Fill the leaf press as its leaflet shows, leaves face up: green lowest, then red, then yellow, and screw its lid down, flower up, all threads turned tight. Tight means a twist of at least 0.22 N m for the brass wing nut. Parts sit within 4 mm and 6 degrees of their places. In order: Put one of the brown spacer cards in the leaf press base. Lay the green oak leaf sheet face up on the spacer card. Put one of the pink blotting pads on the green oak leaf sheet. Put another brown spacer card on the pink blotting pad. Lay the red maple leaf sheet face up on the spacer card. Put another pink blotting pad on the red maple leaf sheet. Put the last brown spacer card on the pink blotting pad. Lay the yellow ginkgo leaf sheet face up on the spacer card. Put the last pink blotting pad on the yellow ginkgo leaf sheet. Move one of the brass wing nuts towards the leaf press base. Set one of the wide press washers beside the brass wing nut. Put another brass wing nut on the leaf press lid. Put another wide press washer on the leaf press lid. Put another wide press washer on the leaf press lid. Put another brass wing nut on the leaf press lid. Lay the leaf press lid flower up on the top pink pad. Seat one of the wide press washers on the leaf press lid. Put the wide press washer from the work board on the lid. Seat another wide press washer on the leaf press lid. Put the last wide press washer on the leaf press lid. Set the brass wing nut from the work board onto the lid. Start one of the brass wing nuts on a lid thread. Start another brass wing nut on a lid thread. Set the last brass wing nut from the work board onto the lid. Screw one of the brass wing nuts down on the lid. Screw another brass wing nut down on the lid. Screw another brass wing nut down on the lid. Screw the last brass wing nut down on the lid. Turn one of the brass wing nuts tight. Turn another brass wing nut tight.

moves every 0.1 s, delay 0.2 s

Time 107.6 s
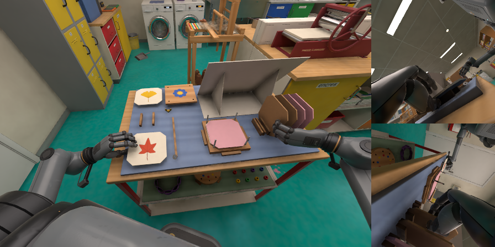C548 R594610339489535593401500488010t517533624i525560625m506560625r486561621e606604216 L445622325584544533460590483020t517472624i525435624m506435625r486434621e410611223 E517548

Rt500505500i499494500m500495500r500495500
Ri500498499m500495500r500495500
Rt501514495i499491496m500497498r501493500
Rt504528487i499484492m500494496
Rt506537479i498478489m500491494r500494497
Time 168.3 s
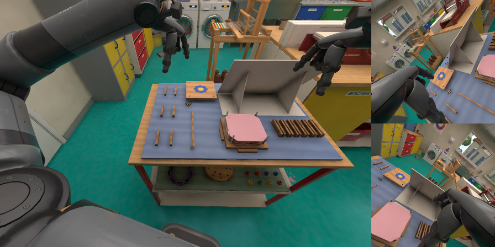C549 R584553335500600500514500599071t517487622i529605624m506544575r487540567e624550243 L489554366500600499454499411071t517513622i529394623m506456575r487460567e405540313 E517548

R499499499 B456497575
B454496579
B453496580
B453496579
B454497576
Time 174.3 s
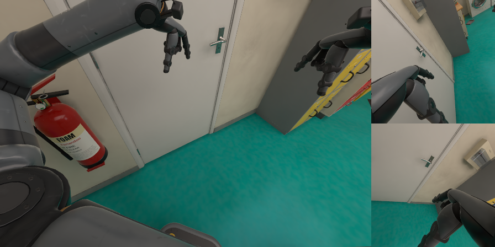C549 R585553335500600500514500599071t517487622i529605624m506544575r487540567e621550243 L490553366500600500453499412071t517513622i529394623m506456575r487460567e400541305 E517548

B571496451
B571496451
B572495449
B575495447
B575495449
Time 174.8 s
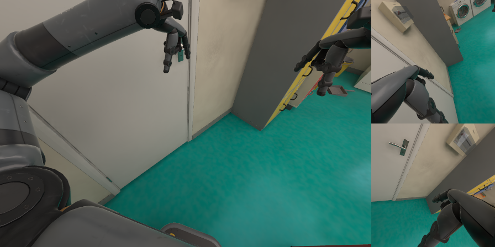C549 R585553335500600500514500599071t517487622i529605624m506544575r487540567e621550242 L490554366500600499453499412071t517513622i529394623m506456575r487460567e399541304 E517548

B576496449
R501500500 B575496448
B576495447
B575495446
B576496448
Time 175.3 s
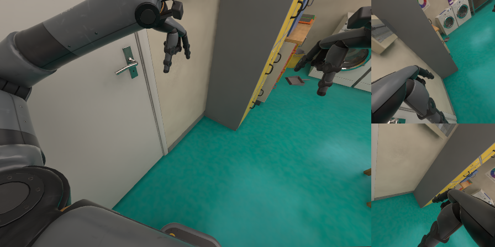C549 R585553335500600500514500599071t517487622i529605624m506544575r487540567e621550242 L490554366500600499453499412071t517513622i529394623m506456575r487460567e399541304 E517548

B577496449
B576496448
B575496447
B574496449
B574496449
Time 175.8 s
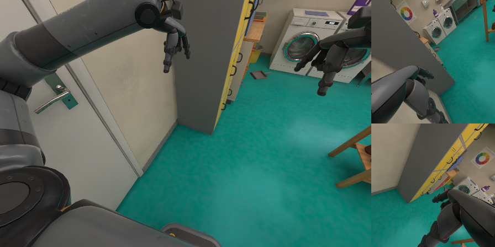C549 R585553335500600500514500599071t517487622i529605624m506544575r487540567e621550242 L490554366500600499453499412071t517513622i529394623m506456575r487460567e400541304 E517548

B572496450
B570497452
B571497453
B569497453
B567497453
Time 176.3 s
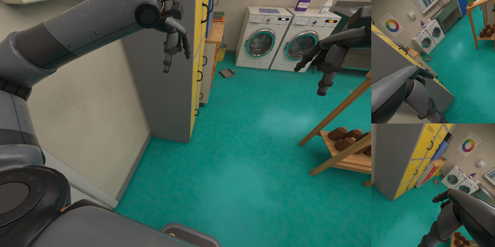C549 R585553335500600500514500599071t517487622i529605624m506544575r487540567e621550242 L490554366500600499453499412071t517513622i529394623m506456575r487460567e400541304 E517548

B565497455
B565497456
B562498458
B560498459
B557498460
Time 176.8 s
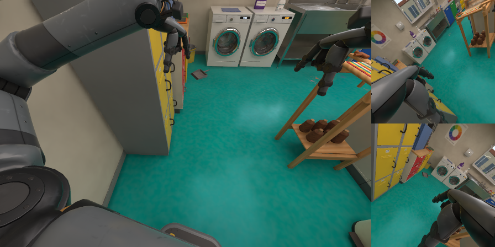C549 R585553335500600500514500599071t517487622i529605624m506544575r487540567e621550242 L490553366500600499453499412071t517513622i529394623m506456575r487460567e400541305 E517548

B556498461
B553498464
B551499465
B547499467
B546499468
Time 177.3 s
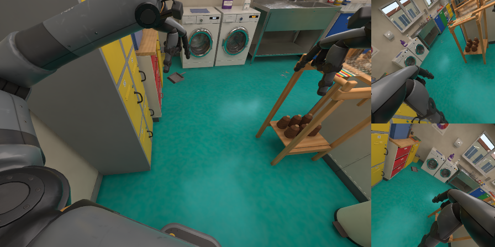C549 R585553335500600500514500599071t517487622i529605624m506544575r487540567e621550243 L490554366500600499453499412071t517513622i529394623m506456575r487460567e400541306 E517548

B542499469
R500500500 B539499472
B536499474
B533499476
B530499479
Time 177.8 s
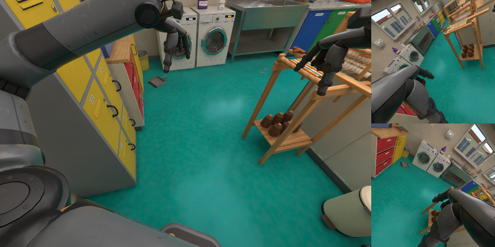C549 R585553335500600500514500599071t517487622i529605624m506544575r487540567e622550243 L490554366500600499453499412071t517513622i529394623m506456575r487460567e401541307 E517548

L499499499 B527499481
B524500484
R499499499 B521500486
L499500499 B518500488
B515500488
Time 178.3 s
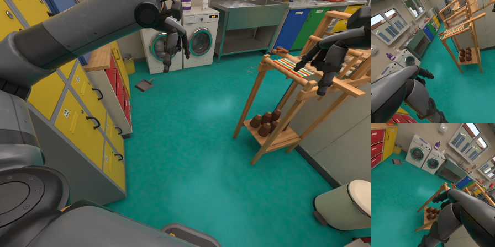C549 R585553335500600500514500599071t517487622i529605624m506544575r487540567e622550243 L490553366500600499453499412071t517513622i529394623m506456575r487460567e401540308 E517548

B511500491
B507500493
hold
hold
hold
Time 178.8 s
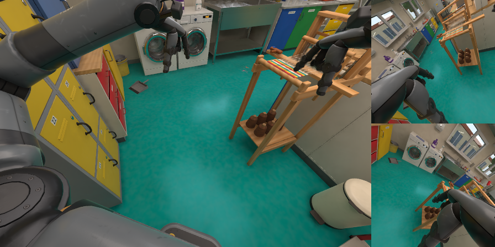C549 R585553335500600500514500599071t517487622i529605624m506544575r487540567e622550244 L490554366500600499453499412071t517513622i529394623m506456575r487460567e402540309 E517548

B502500498
B508500491
B517500480
B527499468
R503502502 B537499458
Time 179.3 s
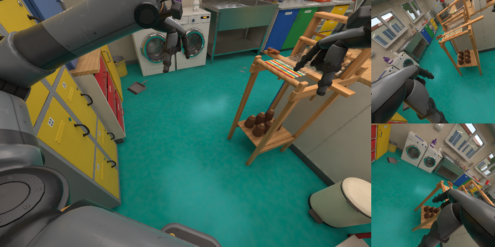C548 R585552335500600500514500599071t517487622i529605624m506544575r487540567e623551245 L490553366500600500453500412071t517513622i529394623m506456575r487460567e402541309 E517548

R504502502 L504502503 B544498450
B551498442
B556497435
B562496429
R502501500 L502500500 B565495423
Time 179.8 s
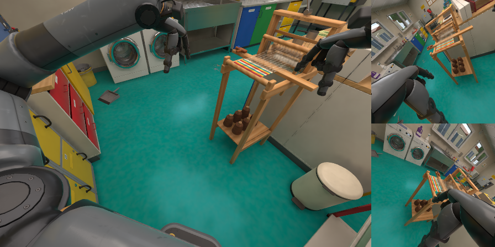C548 R585553335500600500514500599071t517487622i529605624m506544575r487540567e621550244 L490554366500600500453500412071t517513622i529394623m506456575r487460567e400541305 E517548

L503500501 B566495423
B566495424
B565495426
B562496429
B557496434
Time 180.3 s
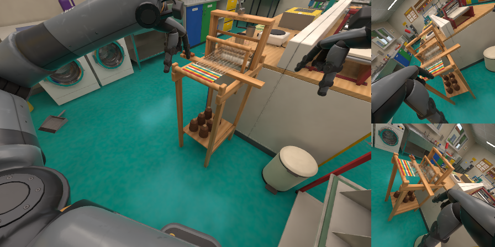C549 R585553335500600500514500599071t517487622i529605624m506544575r487540567e621550244 L490554366500600499453499412071t517513622i529394623m506456575r487460567e399541304 E517548

B552497439
B546497446
B538498457
R498499499 L498499498 B529498467
B520499479
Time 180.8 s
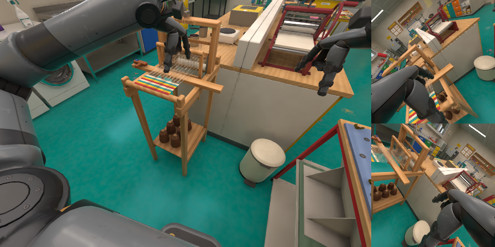C549 R585553335500600500514500599071t517487622i529605624m506544575r487540567e621550243 L490554366499600499453499412071t517513622i529394623m506456575r487460567e400541306 E517548

B510499490
R498498498 L497499497 B503499495
L497498497 B502499490
B506499478
L503501501 B509499467
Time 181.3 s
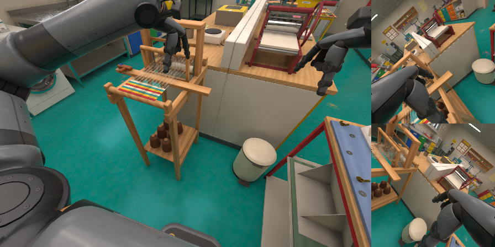C549 R585553335500600500513500599071t517487622i529605624m506544575r487540567e623551244 L490553366500600500453499412071t517513622i529394623m506456575r487460567e402541309 E517548

B513499459
B515499454
R501499499 B518498447
B520498442
L501499500 B522498437
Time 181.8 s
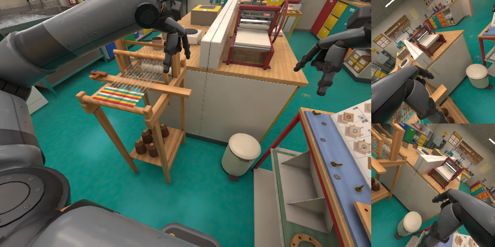C549 R585553335500600500514500599071t517487622i529605624m506544575r487540567e622550245 L490554366500600499453499412071t517513622i529394623m506456575r487460567e400541307 E517548

L502500501 B524498432
R501501500 B525498427
B525498425
B526497423
B526497421
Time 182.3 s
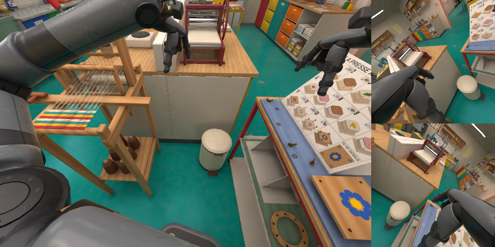C549 R585553335500600500514500599071t517487622i529605624m506544575r487540567e621550246 L490554366500600499453499412071t517513622i529394623m506456575r487460567e399541306 E517548

B525497424
L501500499 B525498428
B524498432
L499499499 B522498434
B520498439
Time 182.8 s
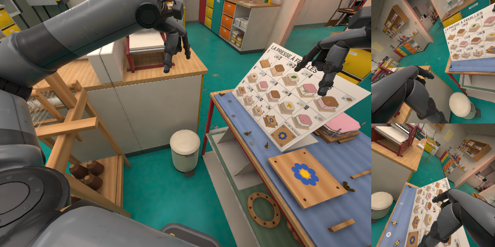C549 R585553335500600500514500599071t517487622i529605624m506544575r487540567e621550245 L490554366499600499453499412071t517513622i529394623m506456575r487460567e399541306 E517548

B518498447
B516498453
R498499500 B513499461
L498500499 B511499469
B507499478
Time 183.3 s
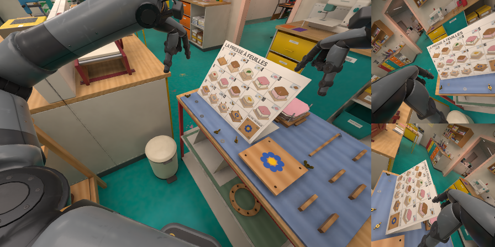C549 R585553335500600500514500599071t517487622i529605624m506544575r487540567e622550245 L490553366499600499453499412071t517513622i529394623m506456575r487460567e400541308 E517548

L498499499 B504499485
R498499499 L497499499
hold
hold
hold
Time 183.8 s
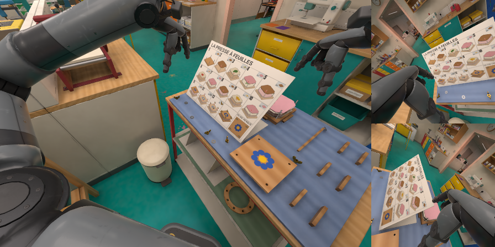C548 R585553335500600500513500599071t517487622i529605624m506544575r487540567e622550244 L490553366499600500453499412071t517513622i529394623m506456575r487460567e402541310 E517548

hold
B500500500 E497500
E480499
E455497
E434495
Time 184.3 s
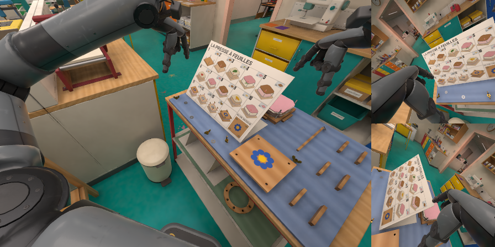C548 R584553336500600500513500599071t517487622i529605624m506544575r487540567e622550245 L489553366500600500454499411071t517513622i529394623m506456575r487460567e401541309 E517548

E433495
E453497
hold
hold
hold
